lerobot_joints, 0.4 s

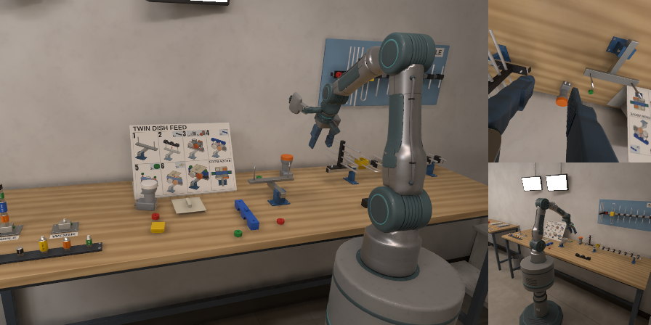R joints 30 7 113 4 32 -4, 510 -262 230, 41 -19 -89, 47 88 3, 58. Torso joints 164. Base. Camera -312 943 631, 67 -67 -33, -69 -72 5
{"j1.pos": 29.6, "j2.pos": 7.0, "j3.pos": 113.5, "j4.pos": 4.0, "j5.pos": 32.5, "j6.pos": -4.3, "grip.pos": 65, "t1.pos": 163.9, "forward.pos": 0.0, "left.pos": 0.0, "turn_left.pos": 0.0}

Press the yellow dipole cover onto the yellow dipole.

{"j1.pos": 15.9, "j2.pos": 6.5, "j3.pos": 116.8, "j4.pos": -7.5, "j5.pos": 31.4, "j6.pos": 18.9, "grip.pos": 65, "t1.pos": 163.9, "forward.pos": -0.1, "left.pos": -0.1, "turn_left.pos": 0.0}
